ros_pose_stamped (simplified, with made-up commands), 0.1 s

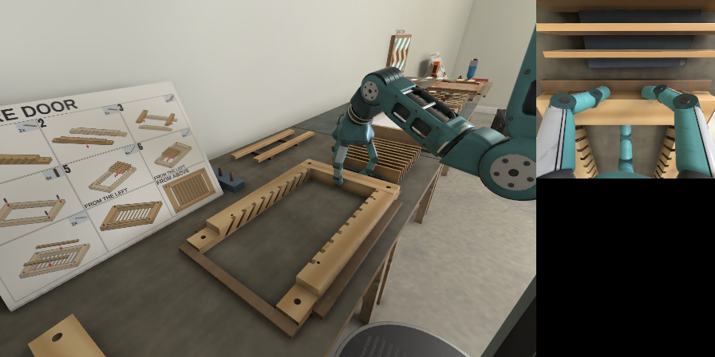R 347 -104 30, 0 1 -100, -84 54 1, 60, tips 0 -35 152, 31 18 152, -37 22 153. Base. Camera 134 512 357, 54 -69 -48, -80 -61 -2
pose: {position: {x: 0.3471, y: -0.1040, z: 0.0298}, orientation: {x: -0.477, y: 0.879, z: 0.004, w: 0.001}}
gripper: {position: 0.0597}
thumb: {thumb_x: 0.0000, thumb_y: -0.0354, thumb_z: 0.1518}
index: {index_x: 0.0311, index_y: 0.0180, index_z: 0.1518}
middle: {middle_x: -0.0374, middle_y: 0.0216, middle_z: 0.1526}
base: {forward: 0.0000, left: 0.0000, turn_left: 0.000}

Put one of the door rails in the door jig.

pose: {position: {x: 0.3471, y: -0.1040, z: 0.0288}, orientation: {x: -0.477, y: 0.879, z: 0.004, w: 0.002}}
gripper: {position: 0.0449}
thumb: {thumb_x: -0.0005, thumb_y: -0.0322, thumb_z: 0.1513}
index: {index_x: 0.0266, index_y: 0.0185, index_z: 0.1513}
middle: {middle_x: -0.0279, middle_y: 0.0141, middle_z: 0.1501}
base: {forward: -0.0001, left: 0.0000, turn_left: 0.000}
